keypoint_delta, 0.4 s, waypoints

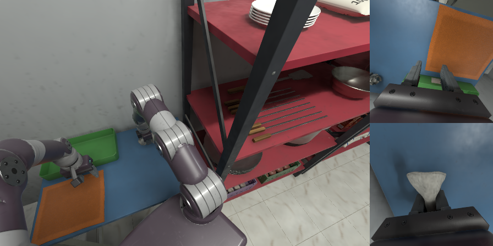R -220 783 533, -3 100 7, 46 7 -88, 23. L -412 666 269, 0 100 1, -93 0 -37, 48. Base. Camera 1622, 0 76 65, 100 0 0

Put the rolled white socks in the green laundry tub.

R502469497507502489498500506 L500500500 B500500500
